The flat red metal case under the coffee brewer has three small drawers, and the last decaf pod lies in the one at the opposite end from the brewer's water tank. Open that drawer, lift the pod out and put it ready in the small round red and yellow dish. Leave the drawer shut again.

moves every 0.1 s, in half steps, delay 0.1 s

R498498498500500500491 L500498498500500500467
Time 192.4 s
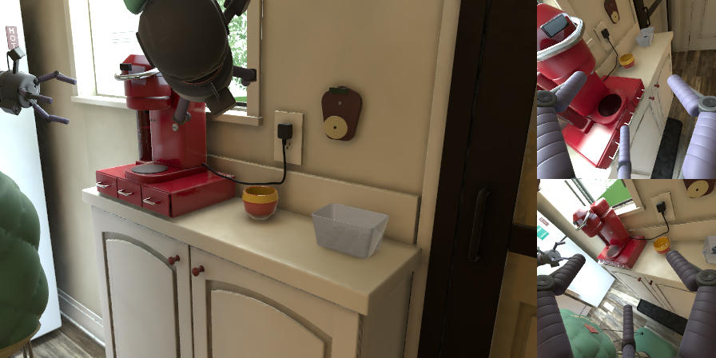C515 R477506407494521597600498507102e438417346 L378523508596524490493489401102e305430478

R492506508496500501500 L507510496502498502500
R483518526493500504487 L519528494505496503460
R470536550485498507500 L537556490508494507460
R458554571478498511483 L554580486508492510460
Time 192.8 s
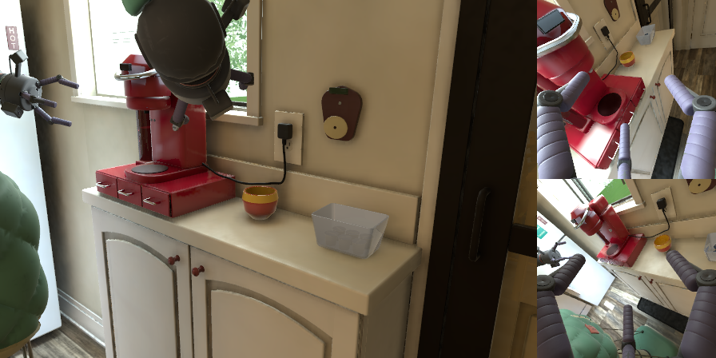C515 R476508410493524597600500507100e438417346 L380526508596526492494490401090e306431479

R449564585472498512500 L564598484511490514462
R445570592470498513496 L570606482514490515468
R443572593470498513500 L570610482514488515500
R443572593470498513497 L571612480514488515465
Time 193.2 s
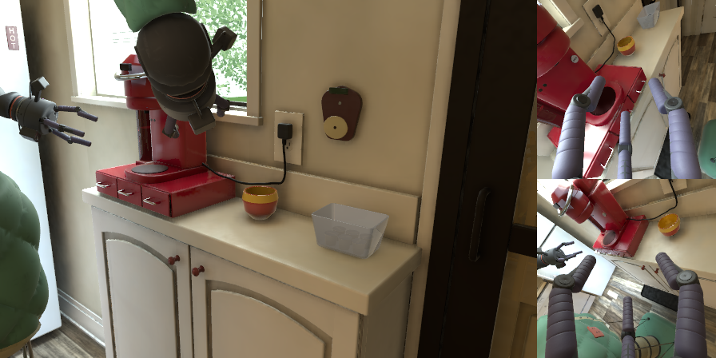C515 R469518423490536593599507508081e440418349 L390541506595532497499496400062e311439486

R443574593468498513500 L571612480514488515500
R443574593468498513496 L571612480514488517500
R443572593468498513500 L569608480514488517500
R441572593470498513500 L567604481514488515500
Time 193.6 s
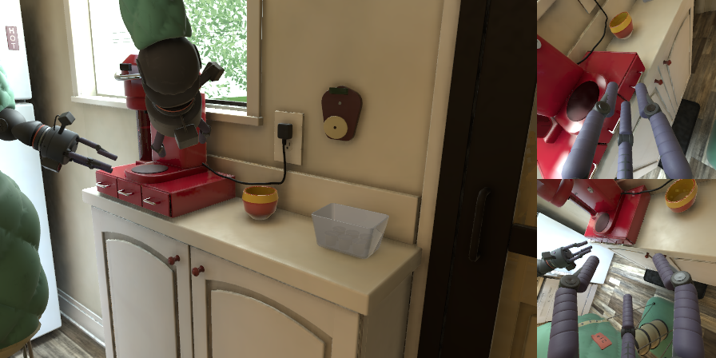C515 R458533441484553583598518507074e446421357 L404562503591541508506505400027e321452494

R443572593470498513500 L556588483511490512500
R441572593470498513500 L543566488508492510500
R443570593470498513500 L525540492
R446566590472498512500 L511518495
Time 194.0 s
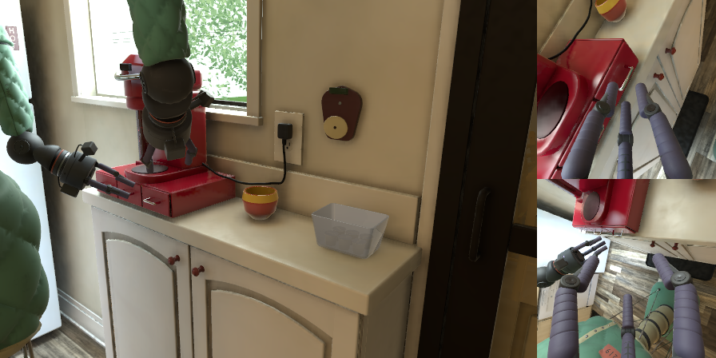C515 R450544455479564574597526505074e453427372 L413576501588546514510511401027e333465497

R453556576475498510500 L503506497502498502500
R464542557481498508500
R477526536489500505500
hold
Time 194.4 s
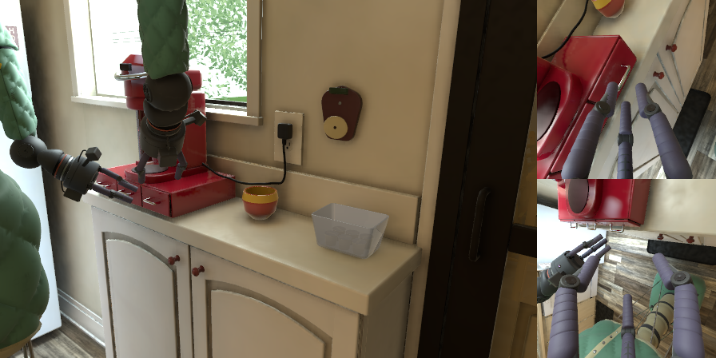C515 R442554469473573563595532502074e456432390 L415579500587547516512512401027e335467497

hold
hold
hold
hold
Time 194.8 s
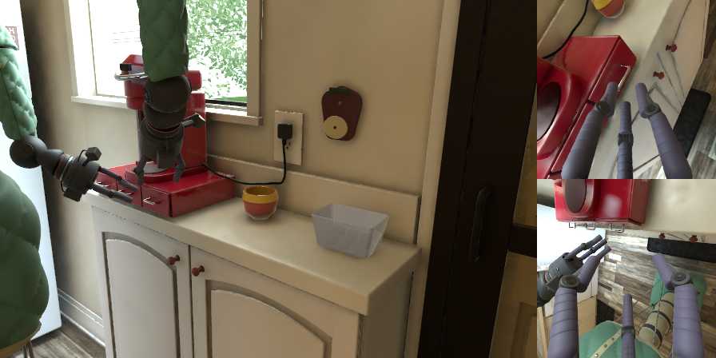C515 R441556471473574561594533501074e456433393 L415579500587547516512513401027e335467497

hold
L498496498
R499496496 L497494497
R499494496
L500494498
hold
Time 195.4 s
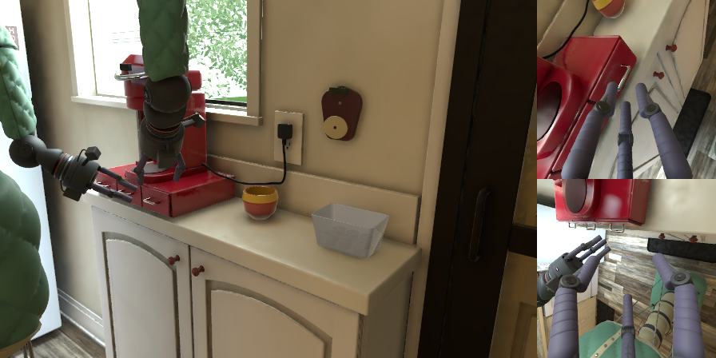C515 R441556471473574561594533501074e456433393 L414579500587547516512512401027e335467496

L500496498
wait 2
L516506500
L533516503
L546524504
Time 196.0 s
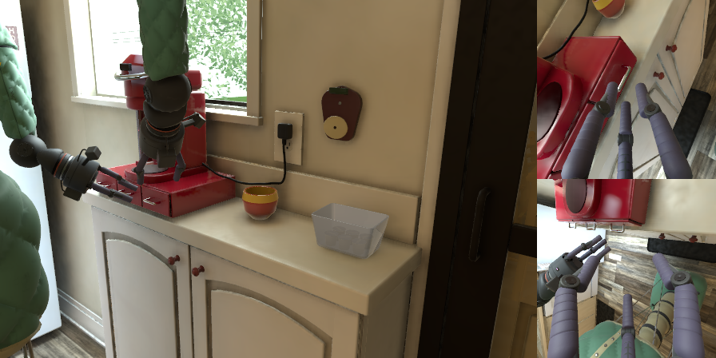C515 R441556471473574561594533501074e456433393 L415579500587547516512512401027e336467496

L546524504
L538520504
L527512502
L516506500
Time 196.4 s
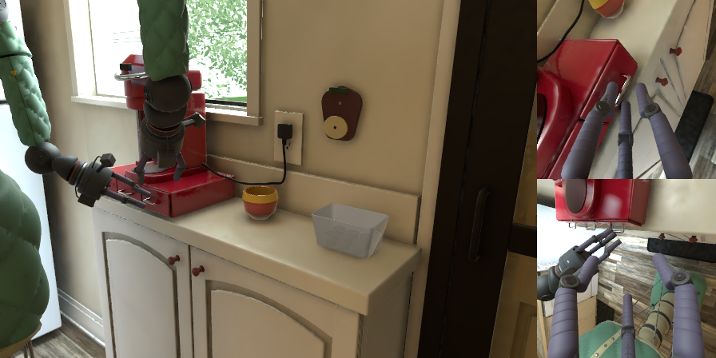C515 R441556471473574561594533501074e456433393 L423583501587547516511512401027e342472497

hold
hold
L500496500500500500473
hold
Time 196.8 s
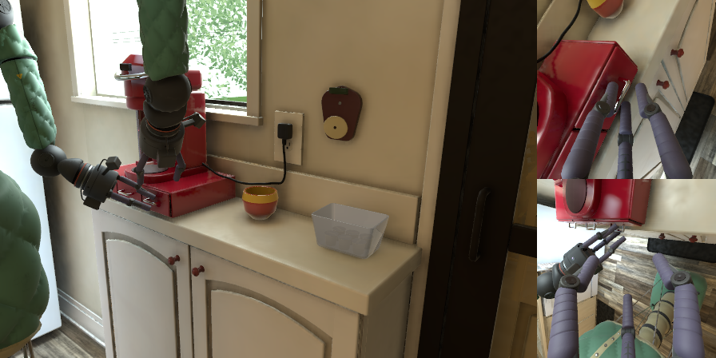C515 R441556471473574561594533501074e456433393 L425585501587547516512512401027e344473497

hold
hold
hold
hold
hold
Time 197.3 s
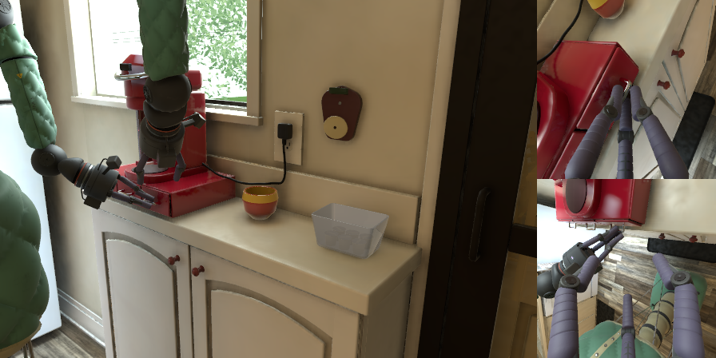C515 R441556471473574561594533501074e456433393 L425584502587547516512512401012e344473497

hold
hold
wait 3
L483500479
L467500460
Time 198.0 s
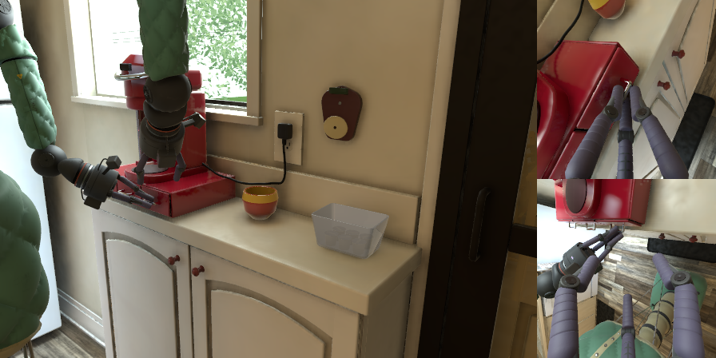C515 R441556471473574561594533501074e456433393 L425584502587546516512512401011e344473497

L447500436500500502500
R494498499 L435500420
R480502511 L429500411
R463510529 L426500408
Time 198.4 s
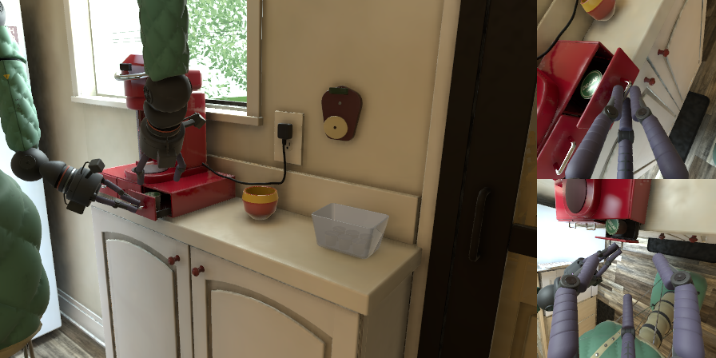C515 R441556471473574561594533501074e456433393 L417584492587546517513512402011e340473496

R443518548 L427500410
R428524563 L432498415
R419526569 L443498429
R419526567 L457498446
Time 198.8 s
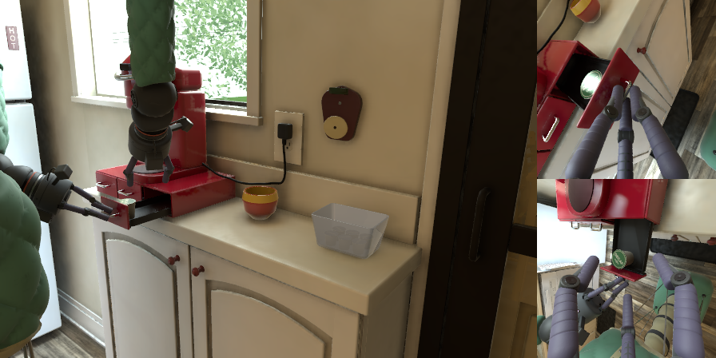C515 R431560480473574561594533501074e452437399 L406584478587546517513512402011e332476494

R434520554 L474498467
R453514537
R474506520
hold
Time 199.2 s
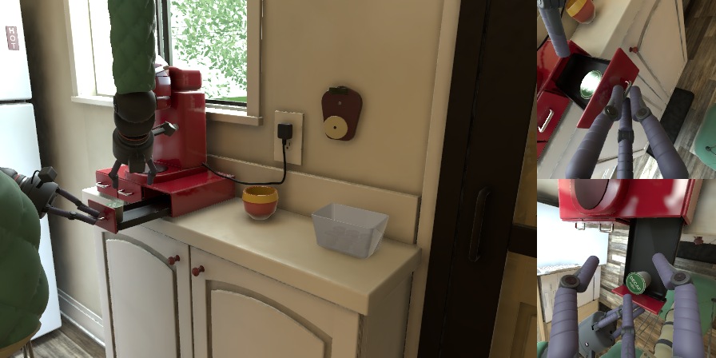C515 R420563489473575561594533501074e445442408 L402584473587546517513512402011e327478493

hold
hold
hold
hold
R497498497498508500496
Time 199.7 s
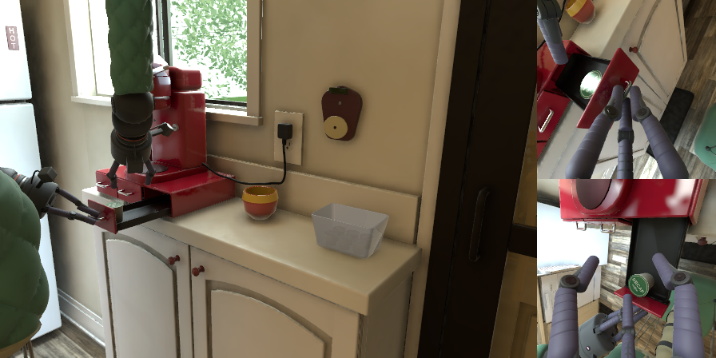C515 R420564490473574561594533501074e444442409 L402584473587546517513512402011e327477493

R493500495494516499494
R488502492489526498500e461502488
R486504493487532499500e444512471
R486504491487532499500e438522459
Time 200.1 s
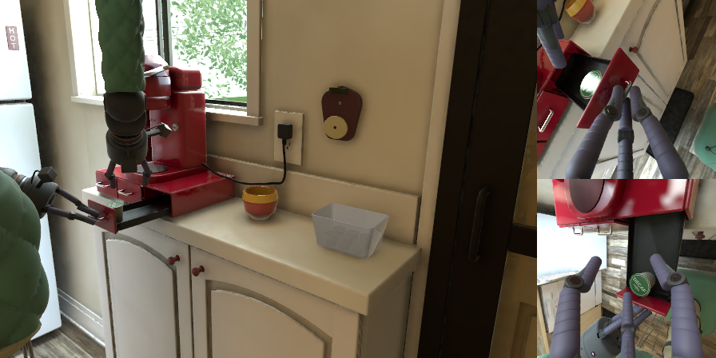C515 R419564490479577561594533490068e441443408 L402584473587546517513512402011e327477493

R484502491488528501500e435534449
R482500492490522502500e435544439
R486500493492520500500e439552436
R494502493494514499500
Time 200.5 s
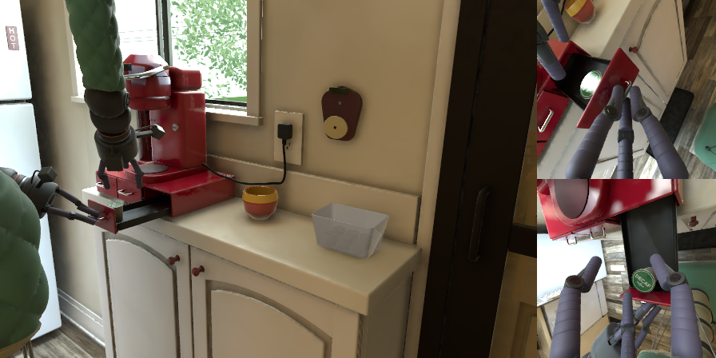C515 R416565489489581558591532473068e430447399 L402584473587546517513512402011e327477493

hold
Re500500502
hold
Re504498509
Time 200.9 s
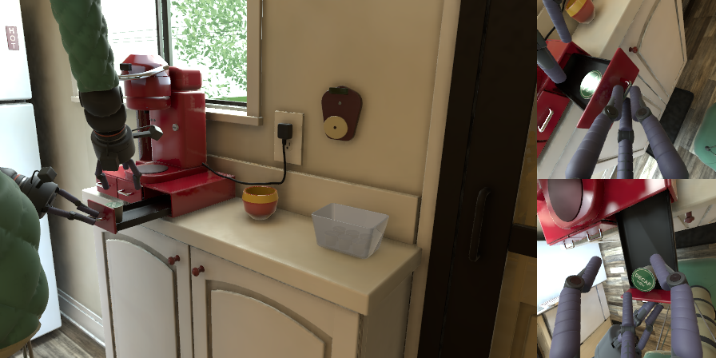C515 R416565489492582556590531468068e425452394 L402584473587546517512512402011e327477493

Re504498507
Re507494511
hold
Re507494511
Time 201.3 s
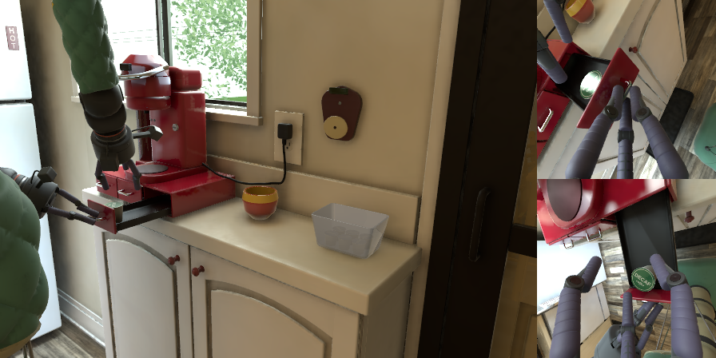C515 R416566489492582556590531468068e425451395 L402584473587546517512512402011e327477493

hold
hold
Re504498507
hold
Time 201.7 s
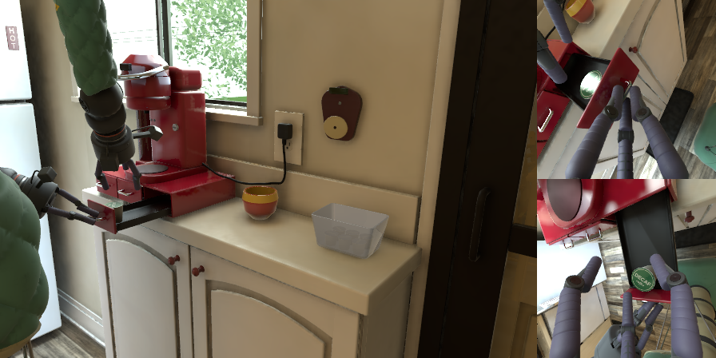C515 R416566489492582556590531468068e426450396 L402584473587546517512512402011e327477493

Re504498507
R499498496500502500497e504496509
R495500495496512499497e498490517
R488502492491526498500e491480533
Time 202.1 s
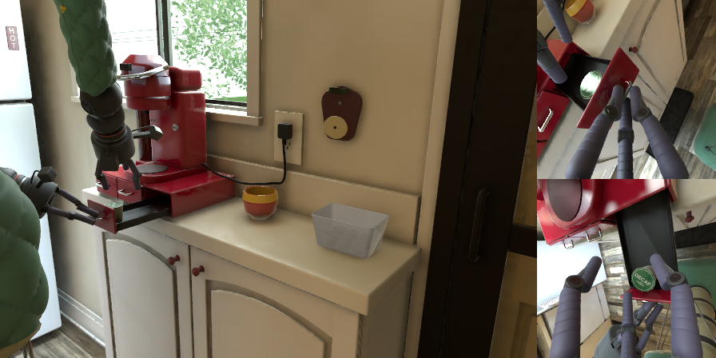C515 R416566488492582556589531467068e426450397 L402584473587546517512512402011e327477493

R482502492487536499500e484478547
R481504490484540500500e480480548
R482508492484542500500e476484550
R483516489483540498500 Le504504507
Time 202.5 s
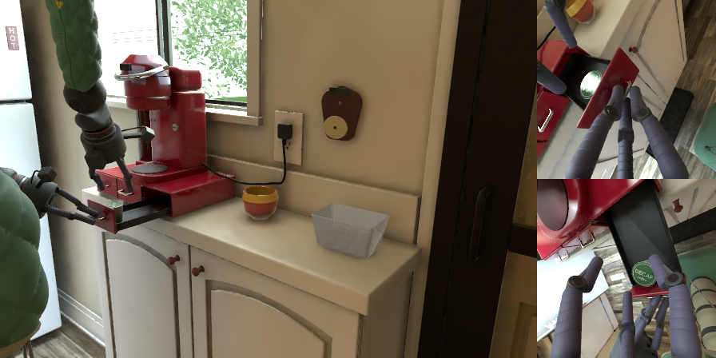C515 R413567488503587550581527448065e424446402 L402584473587546517513512402011e327477493

R487532495487530499500
R494546501492518500500
R499550506
R503542505
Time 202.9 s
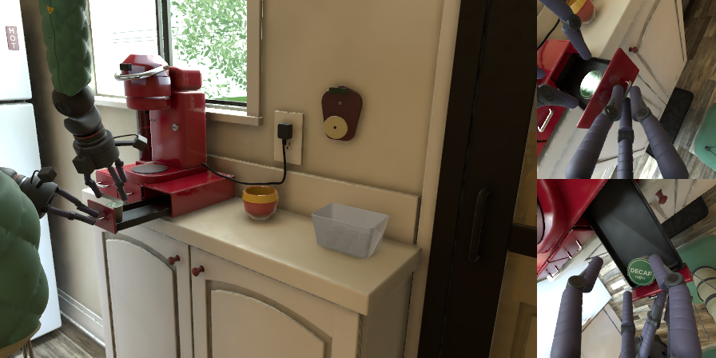C515 R411573488512590542571522433065e420447411 L402584473587546517513512401011e327478494

R502526502
hold
hold
R500496498502500500485
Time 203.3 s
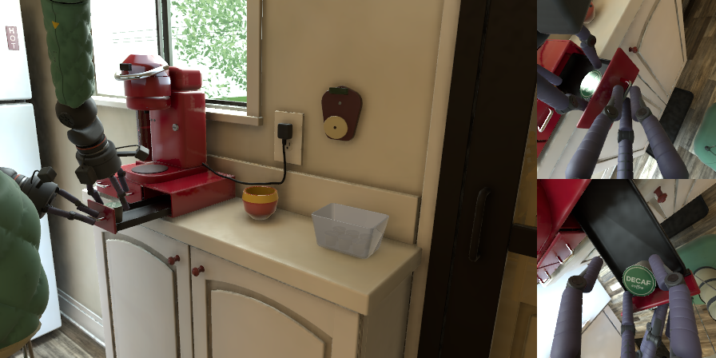C515 R411578488512590542571522433065e420452413 L402584473587546517513512401011e327478494

hold
hold
hold
hold
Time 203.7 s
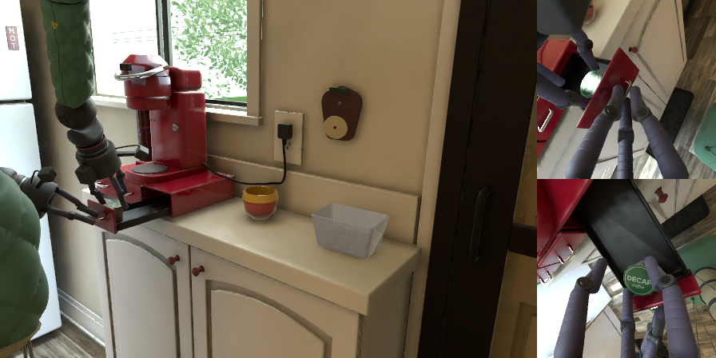C515 R411578489512590542571522433054e420452413 L402584473587546517513512401011e327478494

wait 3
R499474496
R501448494
R507414492
R517396486 L497498497500500502516
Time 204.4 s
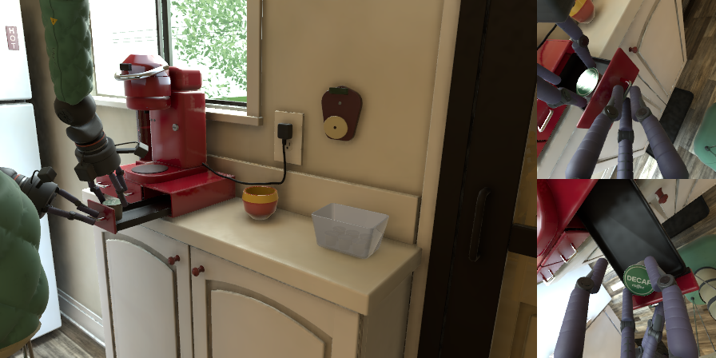C515 R411576488512590542571522433053e420450412 L402584473587546517513512401011e327478494

R547406473502504500500
R580432462502506498500
R604464452503508497500
R618482451503508497500 L500498498
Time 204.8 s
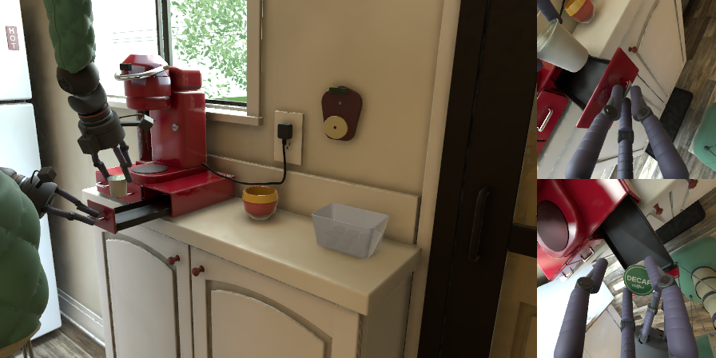C515 R418559485513589543570523432053e424438404 L401584472587547516512511401017e327478494

R624492450505508497500
R624496450505510497500
R624496448505510497500
R624496448503510497500
